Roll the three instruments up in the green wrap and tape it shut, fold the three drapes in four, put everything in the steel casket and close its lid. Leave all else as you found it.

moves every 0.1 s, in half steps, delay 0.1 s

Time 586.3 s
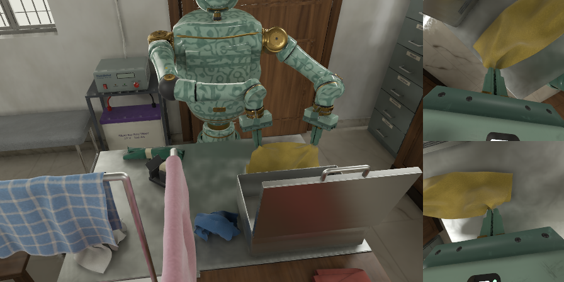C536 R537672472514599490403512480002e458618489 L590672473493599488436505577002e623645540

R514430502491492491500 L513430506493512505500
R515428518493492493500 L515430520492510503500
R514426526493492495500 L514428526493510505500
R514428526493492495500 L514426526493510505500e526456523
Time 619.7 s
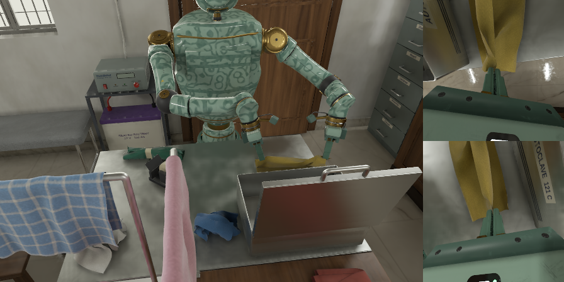C536 R540682460531593479496479402002e454634493 L599683460487596475535528589002e622648542

R501534476 L501534476491516495500
R502528486 L499530482493512495500
R501526490 L500526486493510495500
R499524490 L501524490495510497500
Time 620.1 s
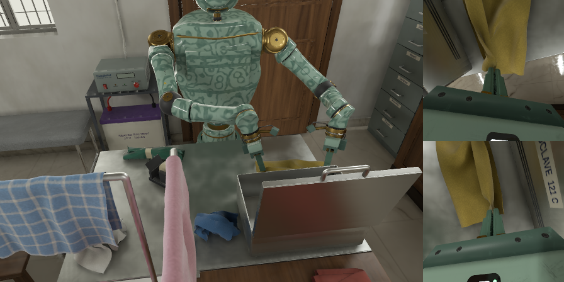C536 R540690455531592477496478403002e456637495 L599690455487595471547532582002e617653541

R499516494 L501514494
hold
hold
hold
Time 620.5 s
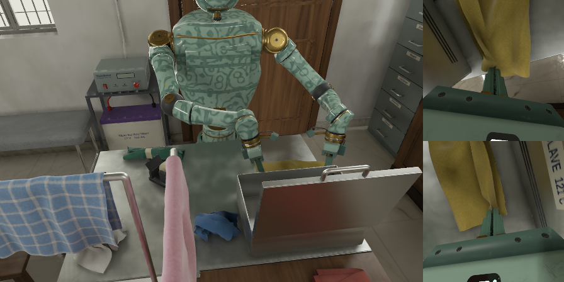C536 R540694453531592477496477403002e457639496 L599694453487594470551533579002e616654540

hold
hold
R500498500
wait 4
R498480514 L498480514502492502500e505498507
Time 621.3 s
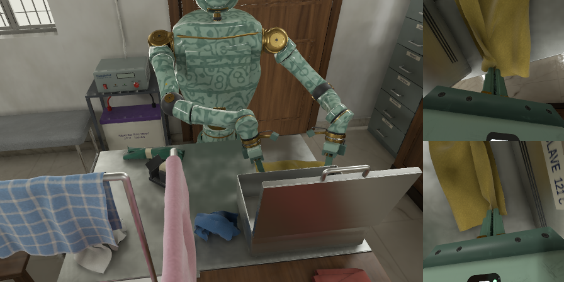C536 R540694453531592477496477403002e457639495 L599694453487594469551533580002e616654540

R498460527 L498460529505482505500
R496452531500502502500 L499454535509480505500
R498452531502502502500 L499454533509480507500
R500454530 L499454533509478507500
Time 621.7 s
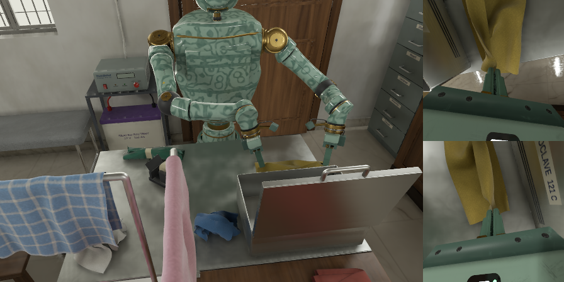C536 R540686459531592477495477403002e454637494 L599686458488595472540531586002e619652542

R498456531 L499454535511478506500
R498462539504498501500 L500460540513476506500
R499470547508498503500 L499470549515474508500
R499474549509498505500 L500474553517472508500e527462518
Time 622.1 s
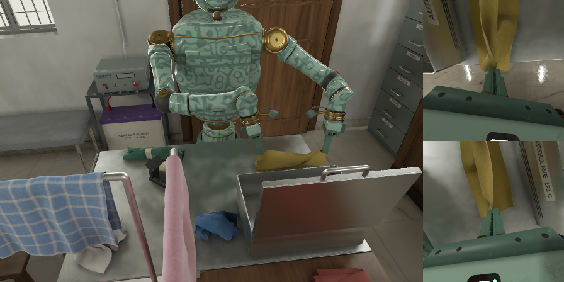C536 R539678465531593478495479402002e452633492 L599678465488596476525526593002e626644545

R499474549507498505500 L500474553517472508500
R497474549507498503500 L498474553517472508500
R497476549508496503500 L498476553519472505500
R499490551511496505500 L498488555519476503500
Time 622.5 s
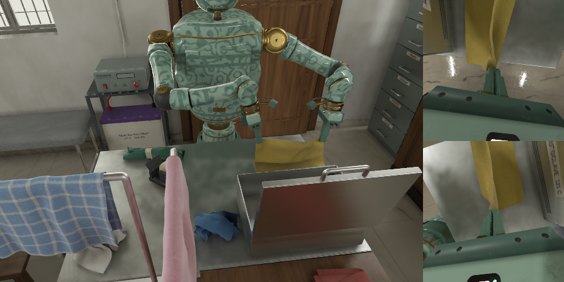C536 R539671477528595484497485401002e452629491 L598672477487598486501514599002e632635550

R499502551513496506500 L498502555517480504500
R499508551513496506500 L498508557517482504500
R499510549515496504500 L500510555516484502500e514468526
R498516541512498502500 L498516545516490502500e507486517
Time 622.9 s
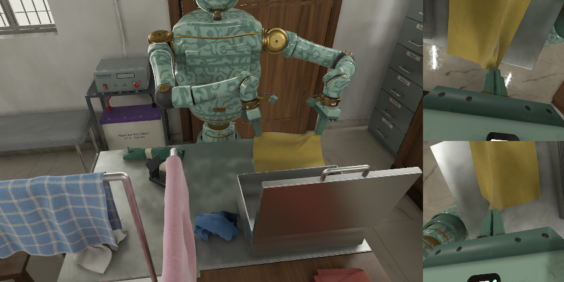C536 R539672488525597494501494400002e454628490 L598672489487599496486502599002e636626555

R498524529510498501500 L498524531512494500500
R499526524510498501500 L499526524510496501500
R499524522508498501500 L499524522510498501500
R500514514 L500514514
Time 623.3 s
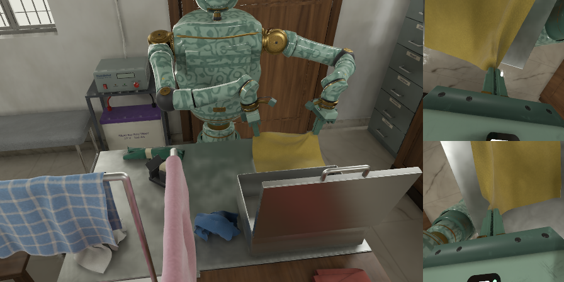C536 R539677494524597502502502400002e454631492 L598677496486599504482493598002e637624558

R499504504502500500500
L500500502
hold
hold
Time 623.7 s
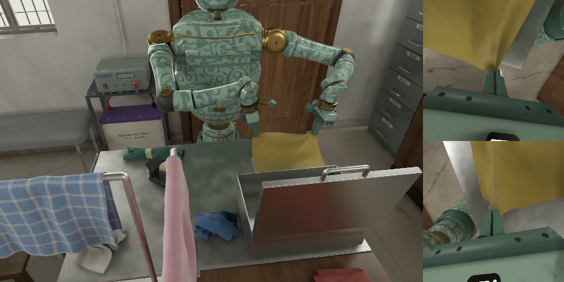C536 R539678495524597504503503400002e454632492 L598679497486599506482491598002e637624559

hold
R501500476496500499500 L500496472492510499500
R501498449489502495500 L502496443482520501500
R501498437487502494500 L502496431480522499500
R501498439487502494500 L500496433480524499500
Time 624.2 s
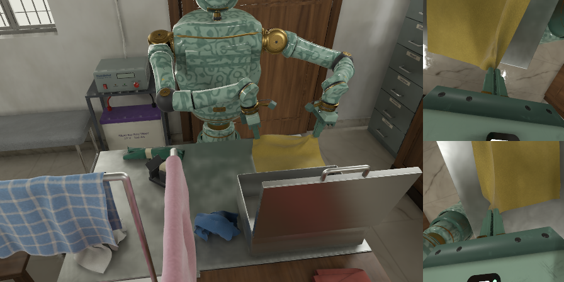C536 R539678490525597500502500400002e453632492 L598678491486599501489497599002e635628556

R502500445489502495500 L500498441482526499500
R501502451492502497500 L501500451485526496500
R502502455493502497500 L502502455487526496500e476534471
R502502455493504495500 L502504455489526495500e476534473
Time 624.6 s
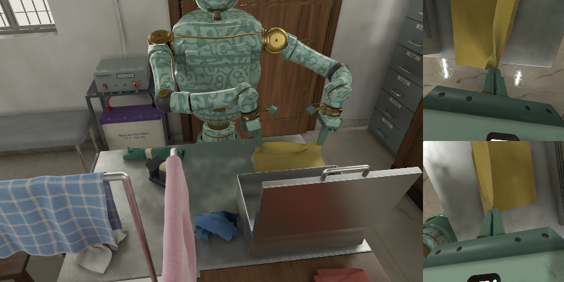C536 R539678477528596493501492400002e453632492 L598678478486599491508510599002e631636549

R502502455493502495500 L501504453489526495500e475528469
R500506456493502497500 L502504455489526495500e475526469
R500514460 L500512460491524495500
R501520464 L500522462491522495500
